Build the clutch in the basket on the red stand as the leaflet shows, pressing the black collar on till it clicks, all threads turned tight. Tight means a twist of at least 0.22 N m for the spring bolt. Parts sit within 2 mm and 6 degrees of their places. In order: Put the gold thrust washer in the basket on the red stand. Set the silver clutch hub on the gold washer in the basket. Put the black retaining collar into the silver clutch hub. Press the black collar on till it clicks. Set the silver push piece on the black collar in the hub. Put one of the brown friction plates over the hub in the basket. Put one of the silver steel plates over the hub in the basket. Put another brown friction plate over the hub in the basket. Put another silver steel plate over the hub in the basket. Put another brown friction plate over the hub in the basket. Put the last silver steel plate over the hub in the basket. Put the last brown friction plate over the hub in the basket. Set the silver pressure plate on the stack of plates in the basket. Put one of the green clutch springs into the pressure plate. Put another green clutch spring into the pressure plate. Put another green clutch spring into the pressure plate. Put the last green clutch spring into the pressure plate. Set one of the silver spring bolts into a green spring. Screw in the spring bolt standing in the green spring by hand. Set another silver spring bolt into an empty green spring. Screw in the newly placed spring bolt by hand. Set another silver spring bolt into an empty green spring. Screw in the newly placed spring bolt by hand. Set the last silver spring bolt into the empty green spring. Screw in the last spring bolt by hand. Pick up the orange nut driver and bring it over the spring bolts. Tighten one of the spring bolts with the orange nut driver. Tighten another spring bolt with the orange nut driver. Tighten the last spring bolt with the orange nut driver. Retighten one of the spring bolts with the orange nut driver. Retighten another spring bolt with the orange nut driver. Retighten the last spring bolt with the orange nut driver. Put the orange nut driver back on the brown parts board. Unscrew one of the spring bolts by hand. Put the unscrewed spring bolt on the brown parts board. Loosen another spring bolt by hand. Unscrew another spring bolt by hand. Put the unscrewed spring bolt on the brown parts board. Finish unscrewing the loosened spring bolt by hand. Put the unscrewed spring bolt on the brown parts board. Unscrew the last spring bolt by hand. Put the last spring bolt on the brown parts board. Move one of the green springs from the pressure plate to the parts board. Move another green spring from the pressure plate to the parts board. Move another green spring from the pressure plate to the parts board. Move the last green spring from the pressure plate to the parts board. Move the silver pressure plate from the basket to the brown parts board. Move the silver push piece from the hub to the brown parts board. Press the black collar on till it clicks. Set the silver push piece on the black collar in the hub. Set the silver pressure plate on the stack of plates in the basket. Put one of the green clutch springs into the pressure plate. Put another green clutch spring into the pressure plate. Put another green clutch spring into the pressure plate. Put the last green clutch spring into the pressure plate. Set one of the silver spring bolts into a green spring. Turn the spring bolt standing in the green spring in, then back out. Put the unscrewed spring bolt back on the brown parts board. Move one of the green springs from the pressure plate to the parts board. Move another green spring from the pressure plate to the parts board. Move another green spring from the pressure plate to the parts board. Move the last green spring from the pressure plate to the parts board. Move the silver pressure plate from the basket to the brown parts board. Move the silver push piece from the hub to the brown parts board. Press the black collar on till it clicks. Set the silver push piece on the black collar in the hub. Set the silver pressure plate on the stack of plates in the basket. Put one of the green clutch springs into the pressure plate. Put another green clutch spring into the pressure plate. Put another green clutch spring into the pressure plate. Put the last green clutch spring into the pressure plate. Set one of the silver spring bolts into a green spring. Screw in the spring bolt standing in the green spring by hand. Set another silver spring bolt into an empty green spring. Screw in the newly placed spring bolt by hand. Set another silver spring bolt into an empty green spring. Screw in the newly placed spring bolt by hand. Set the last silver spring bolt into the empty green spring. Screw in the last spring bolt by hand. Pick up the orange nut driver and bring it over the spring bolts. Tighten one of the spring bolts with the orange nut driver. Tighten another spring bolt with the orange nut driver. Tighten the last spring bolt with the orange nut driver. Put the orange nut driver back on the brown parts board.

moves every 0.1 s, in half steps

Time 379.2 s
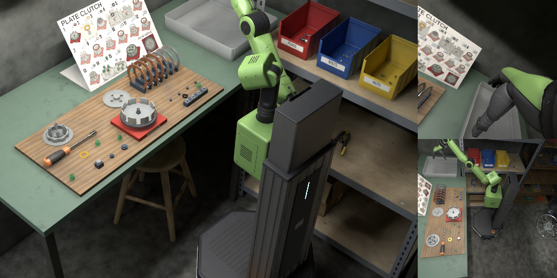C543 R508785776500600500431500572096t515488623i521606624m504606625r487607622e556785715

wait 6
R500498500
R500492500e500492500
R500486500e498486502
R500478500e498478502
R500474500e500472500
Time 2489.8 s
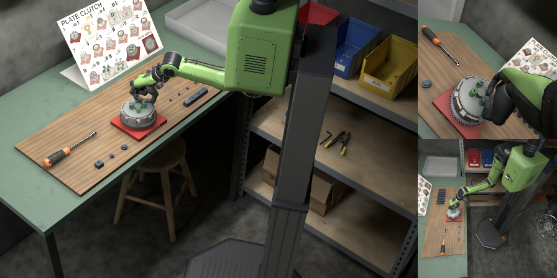C543 R457833659500600500410500544005t517533606i519561607m507545570r490541562e552789637

Rt503504499i499494499
Rt501508498i501491498
Rt499508498i501491497
hold
Rt499507497
Rt498507497i502492497
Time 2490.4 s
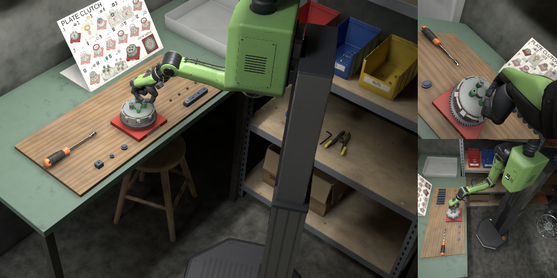C543 R457833659500600500410500544001t518535607i518557608m507545570r490541562e551789637

Ri503492496
Rt498508496
Rt498509497
Ri500491496
hold
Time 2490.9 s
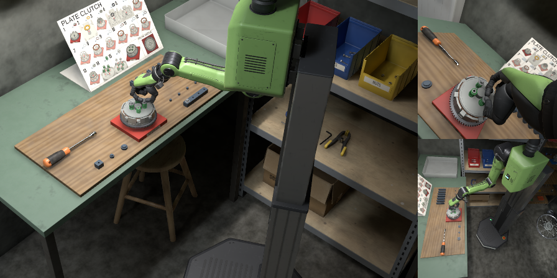C543 R457833659500600500410500544000t514536607i523555608m507545570r490541562e551789637

Rt497502499i502498499
Rt495500499i502500499
Rt494498499i503503499
Rt497497500
Rt503497500i499505500
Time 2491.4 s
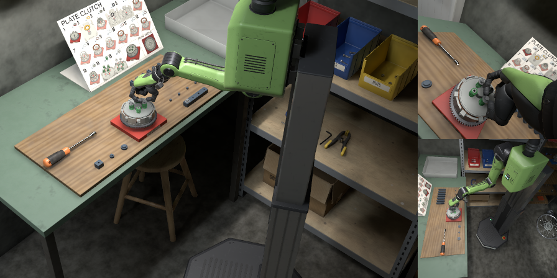C543 R457833659500600500410500544000t508535606i527556607m507545570r490541562e551789637

Rt508497500i494504501
Rt510498499i491503500
hold
Rt503502499i497497499
Rt501506499i500492498
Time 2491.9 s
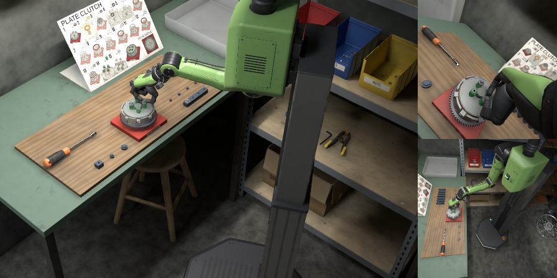C543 R457833659500600500410500544004t518533606i518560607m507545570r490541562e551789637

Rt501509498i502490497
Rt499507498
hold
Rt498507497
Rt498507497i501492496
Rt498508497
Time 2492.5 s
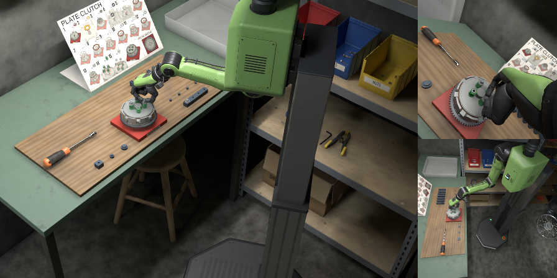C543 R457833659500600500410500544000t516535607i520556608m507545570r490541562e551789637

Rt498508497i502492497
Rt498509497i502491497
hold
Rt499509496
Rt496501499i501499499
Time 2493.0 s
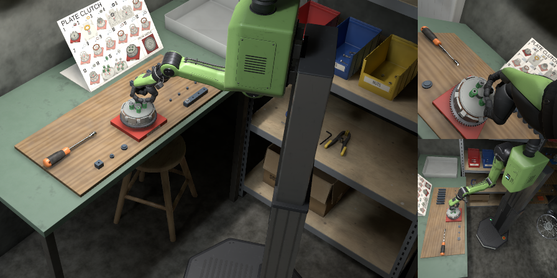C543 R457833658500600500410500544000t513537607i524554609m507545570r490541562e551789637

Rt494499499i503502499
Rt495498499i503503499
Rt500497500i500504500
Rt506497500i496505500
Rt509497500i492504500
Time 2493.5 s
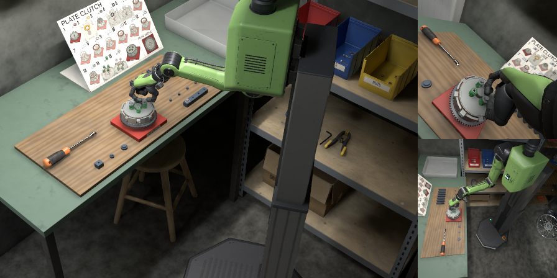C543 R457833659500600500410500544003t512534606i524559608m507545570r490541562e551789637

Rt509498500i493503500
Rt505501499i496498499
Rt502505498i499493498
Rt501508498i501490498
Rt499507498i501491497
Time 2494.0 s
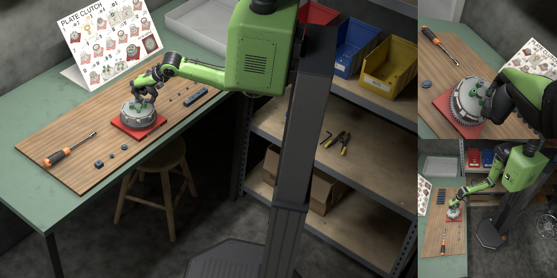C543 R457833659500600500410500544001t518535606i519556608m507545570r490541562e552789637

Rt499507498
hold
Rt498508497i502492496
hold
Rt497508496i503492496
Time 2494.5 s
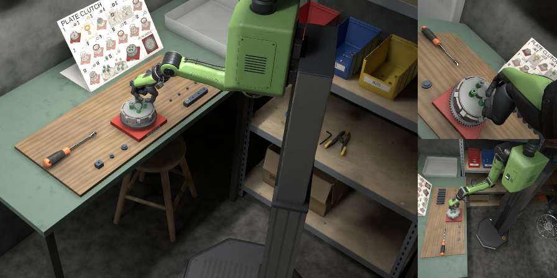C543 R457833659500600500410500544000t516535607i520556608m507545570r490541562e551789637

Rt498509496
Rt499509497i502492496
Ri500492496
Rt501507498i499493497
Rt499503498i500497498
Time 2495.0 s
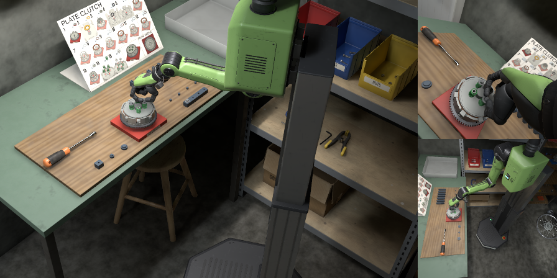C543 R457833659500600500410500544000t512537607i525554608m507545570r490541562e551789637

Rt496499499i502501499
Rt495498500i503503500
Rt498497500i501504501
Rt503497500i497505501
Rt507497500i493504500
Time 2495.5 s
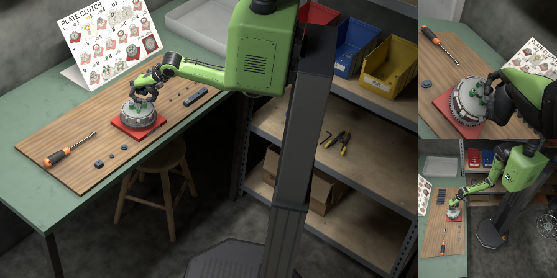C543 R457833659500600500410500544003t511534606i525559608m507545570r490541562e551789637

Rt508498500i493503500
Rt499500500i501500500
Rt501499500i500501500m500499503r500499503
Rt502499500i497502500m499499504r500499504
Rt504500500i495501500m499499504
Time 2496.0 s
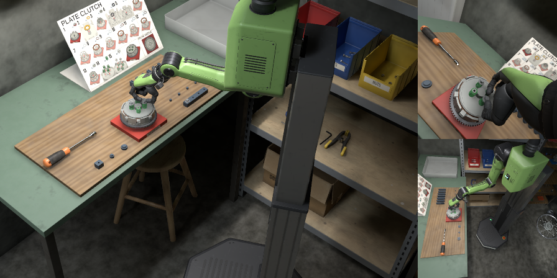C543 R457833659500600500410500544005t516532606i520561608m506544573r490540565e551789637

Ri497500500m500499502
hold
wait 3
R500500498498504500500t500499500
R500498498494508502500
R500498498492514504500
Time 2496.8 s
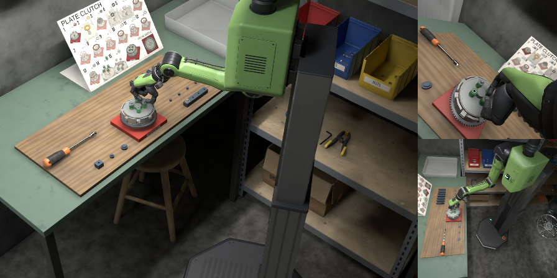C543 R457833658499600498411500546005t517532606i518561608m506543574r490540566e552789637

R500500500490518507500
R500500502488518507500
R502500502488518507500
R502500502488518509500
R500500500488518509500
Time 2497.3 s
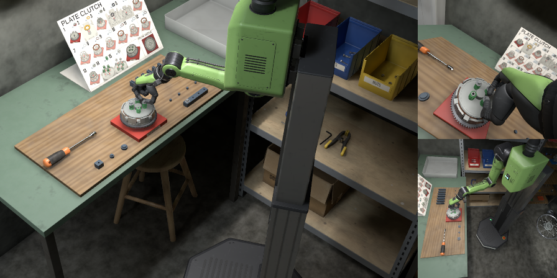C543 R457833658492599489420500560005t517532606i518561608m506543574r490540566e553789637

R500500500488518509500
R502500502489518511500
R502500502489518511500
R502500502489516511500
R500500500491512511500
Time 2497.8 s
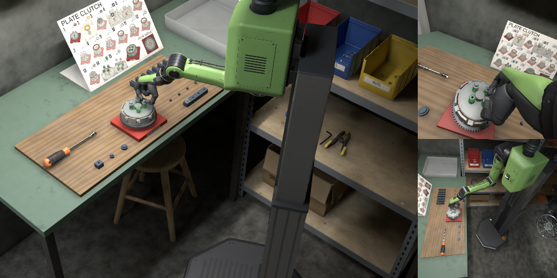C543 R456833658481596481430500572005t517532606i518561608m506543574r490540566e556789638

R500500500492510508500
hold
hold
R500500500
Rt500505500i500495500
hold
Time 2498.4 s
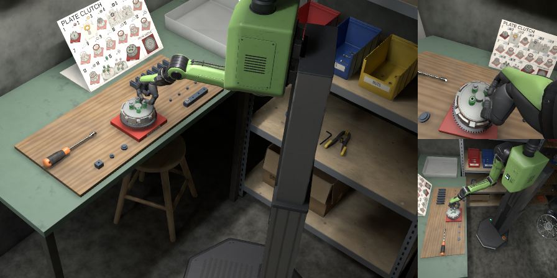C543 R456833658477595479434500575004t517533606i518560608m506543574r490540566e558789638

Ri501495500
Rt500498500i501495500
Ri500499499
Rt500501498i500497498m500500499r500500499
Rt501503498i501497497m500500497r500500497
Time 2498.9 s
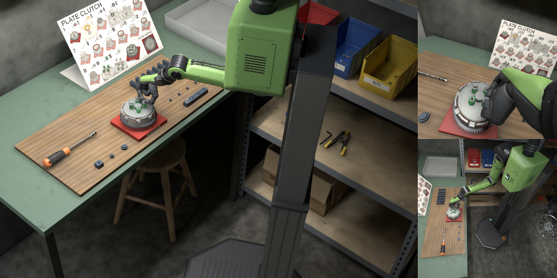C543 R456833658477595479433500575001t517533606i519555608m507543574r490540566e558789638

hold
Rt501504498i501495498m500500497r500500497
Rt500505498m500500497r500500497
Ri500494497m500500497
Ri501494497m500500497r500500497
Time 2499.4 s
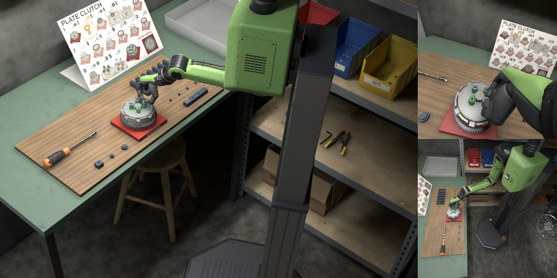C543 R456833658477595479434500575000t517534606i519555608m507543569r490541561e558789638

R500500498502498498500
R500500498504496496500m500500497r500501497
R500500498506492494500
R500500498508490494500m500500497r500501498
R498500498508488492500
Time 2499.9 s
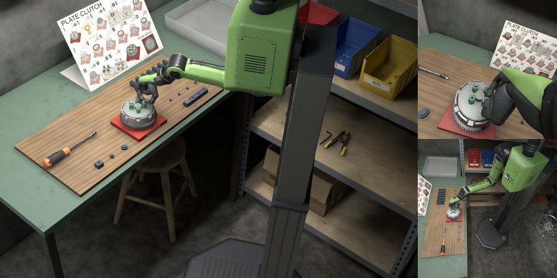C543 R456833658481596481430500571000t517534606i519555608m507543565r490542557e556789638

R498500498508488492500
R500500500510488491500m500501499r500501499
R500500500510488493500
R498500498508486494500
R500500498508486494500
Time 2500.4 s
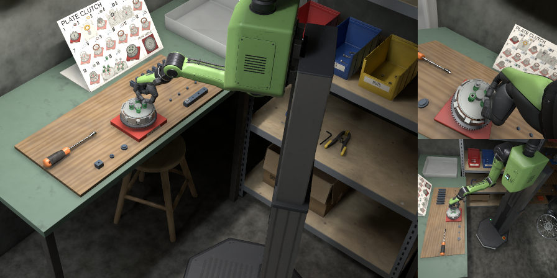C543 R456833658489599487422500563001t517534606i519555608m507544563r490543556e554789638

R500502498508488494500
R500500500508488494500
R498500498508486494500
R498500498510486495500
R500502498508486496500
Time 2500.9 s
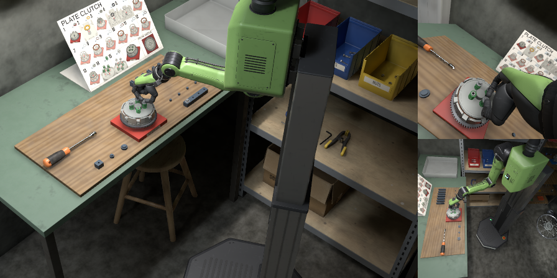C543 R456832658496600493416500553001t517534606i519555608m507544563r490543556e552789637

R500502498508486496500
R500502498508488496500
R500502500508490496500
R500502500506492496500
R500502500502496498500
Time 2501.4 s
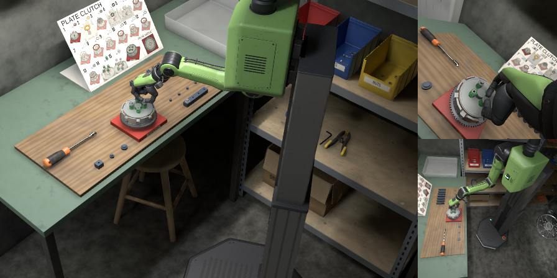C543 R456833658500600500411500545001t517534606i519555608m507544563r490543556e551789637

hold
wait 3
R500498500
R500496500
R500494500500500502500
R502492500
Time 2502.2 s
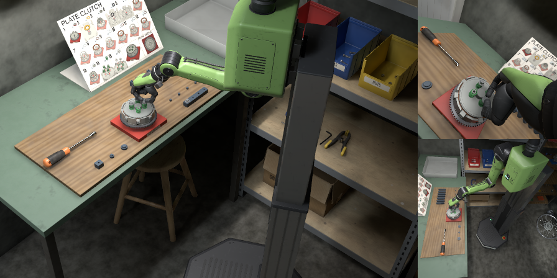C543 R456832658500600500410500544000t517534607i519555608m507544563r490543556e551789637

hold
R500496498
Rt500504499i500497499m500501499
hold
Rt500502502i500500502m500499511r500497510
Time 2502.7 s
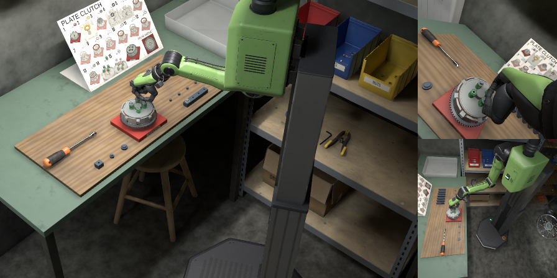C543 R456832658499600500410499544000t517539605i520550606m507545562r490543556e552789637

Rt500503502
Rt500504501i500500501
Rt500501499i500498499
Rt501502498i500497498m500500499r500501499
Rm500500497r500500497
Rm500500497
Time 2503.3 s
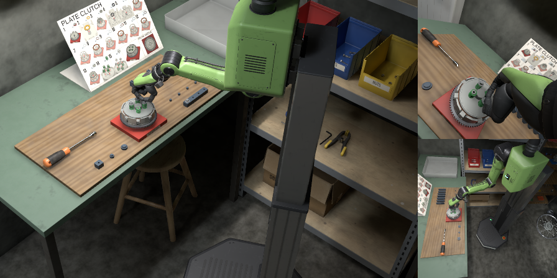C543 R456831658499600500410499544000t517540606i519551608m507544572r490540564e551789637

Rm500500497r500500497
Rm500500497r500501498
hold
R500496500r500501499
R500486500502498502500t500499500i500502500m499500502r500500501
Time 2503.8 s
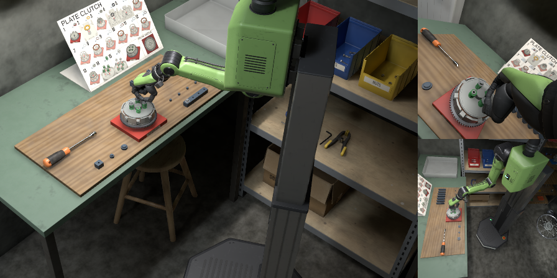C543 R456831658499600500410499544000t517540606i519551608m507544568r490541561e551789637

R498478504502500504500t500493500i499509500m499499503r500499503
R487478519500506502500t500491500i498512500m500499504r500499505
R476482531500512498500m500499503
R470488536498512496500m500500502
R476494529500510496500m500501502
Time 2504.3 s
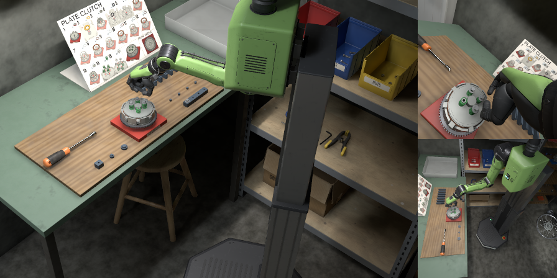C543 R452827663499600500413499549007t517531606i518563608m506542573r490540566e547789641

R487496517
hold
hold
R502498500500500500500
hold
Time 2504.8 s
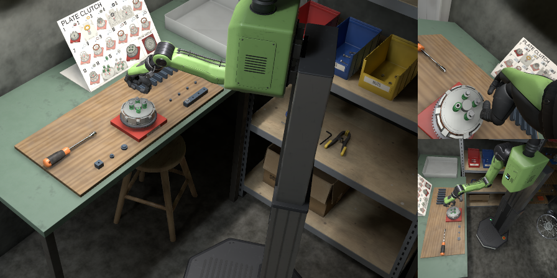C543 R451826665500600500414500551008t517531606i518564608m506543574r490540566e544788642

hold
R498508496500498500500
R498518494500496502500
R498524492500494502500
R498526492500494502500
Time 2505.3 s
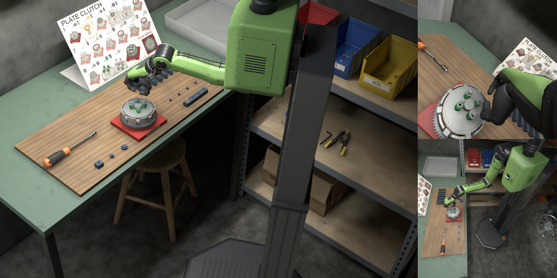C543 R451829665499600500413499549008t517531606i518564608m506543574r490540566e545788641

R496522494
R498516498
R498508500500500498500
R500508500
hold
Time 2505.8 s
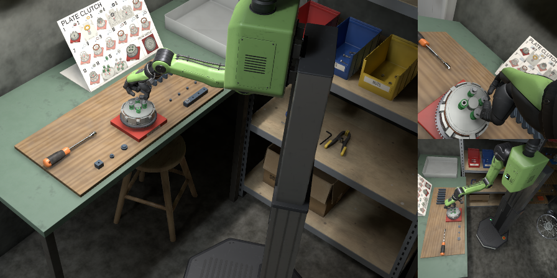C543 R450833664500600500412500548008t517531606i518564608m506543574r490540566e544789640

hold
hold
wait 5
Rt500505500i500495500
hold
Ri500495500
